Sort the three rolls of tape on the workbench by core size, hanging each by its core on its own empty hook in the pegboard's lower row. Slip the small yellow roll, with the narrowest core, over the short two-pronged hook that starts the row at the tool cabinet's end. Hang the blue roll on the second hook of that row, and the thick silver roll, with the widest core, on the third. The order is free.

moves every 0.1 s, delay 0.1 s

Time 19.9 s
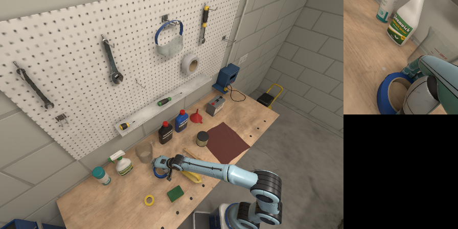C550 R486777355500600500410500544105t518493647i525615649m505616649r485614645l467616626e604676300

Rt500514504i499489501m500493500r500493500l500493503
Rt500520504
Rt500522504m500494500r500498500
Rt500520503i500491501l500498501
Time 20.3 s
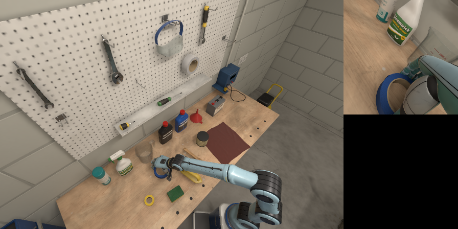C550 R486777355500600500410500544105t519491648i525614649m504615649r485611644l467609629e604676300

Ri500490501
Rt499518503i500489501
hold
R500499500
R500491500501499500500
R500481500502498500500
R500465500504497501500
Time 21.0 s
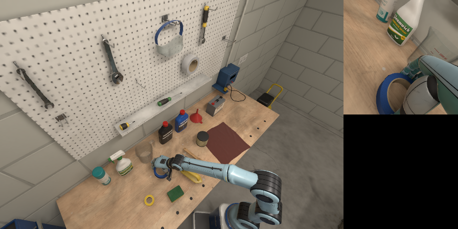C550 R486776355500600501410500543104t519492648i525613649m504615649r485611644l467608629e605675300

R501452500506496501500
R501442501509495501500
R502437501511494501500
R502435503513492502500
